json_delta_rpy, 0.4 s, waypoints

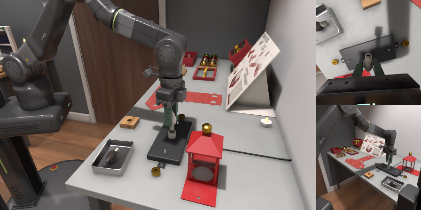R 621 -339 90, 1 0 -100, 60 80 0, 29. Base. Camera 520 -906 451, 9 88 -47, 99 -12 -4

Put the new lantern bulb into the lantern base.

{"arm": {"position": {"x": -0.3, "y": 0.7, "z": -3.9}, "rotation": {"roll": 0.1, "pitch": 0.2, "yaw": 0.0}, "grip": 0.23}, "base": {"forward": -0.4, "left": 0.0, "turn_left": 0.0}}
